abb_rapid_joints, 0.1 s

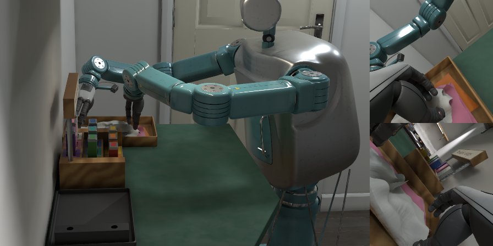R joints 80 31 -44 66 94 -63 -61, 710 -159 833, 30 25 -92, 25 91 33, 62, tips 15 8 125, 21 85 125, 4 85 125. L joints 106 14 -85 81 106 -55 -29, 547 -85 854, 0 -10 -99, 1 99 -10, 26, tips 15 -26 124, 21 -67 125, 4 -67 125. Torso joints 133. Base. Camera 883 1522 1416, -28 -90 -32, -96 29 4
T_ROB_R: MoveAbsJ [79.9,31.2,-43.7,66.4,94.2,-62.9,-61.2], vmax, fine, tool0;
T_ROB_R: g_MoveTo 61.9;
T_ROB_R: Set_thumb [15.2,8.3,124.7];
T_ROB_R: Set_index [21.5,85.2,125.5];
T_ROB_R: Set_middle [4.1,85.3,125.1];
T_ROB_L: MoveAbsJ [105.6,13.6,-85.0,80.8,106.5,-55.1,-29.2], vmax, fine, tool0;
T_ROB_L: g_MoveTo 25.9;
T_ROB_L: Set_thumb [15.3,-26.3,124.1];
T_ROB_L: Set_index [21.2,-67.2,125.3];
T_ROB_L: Set_middle [4.0,-67.3,125.2];
Set_torso [132.8];
Set_base [0.0,0.0,0.0];

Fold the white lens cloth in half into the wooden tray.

T_ROB_R: MoveAbsJ [79.8,31.2,-43.6,66.3,94.3,-62.8,-61.3], vmax, fine, tool0;
T_ROB_R: g_MoveTo 62.6;
T_ROB_R: Set_thumb [16.0,7.9,124.8];
T_ROB_R: Set_index [21.5,85.4,125.5];
T_ROB_R: Set_middle [4.2,85.5,125.1];
T_ROB_L: MoveAbsJ [105.2,13.1,-84.9,79.9,106.9,-55.8,-30.6], vmax, fine, tool0;
T_ROB_L: g_MoveTo 14.3;
T_ROB_L: Set_thumb [15.8,-32.3,123.1];
T_ROB_L: Set_index [21.2,-63.7,124.8];
T_ROB_L: Set_middle [4.0,-65.3,124.7];
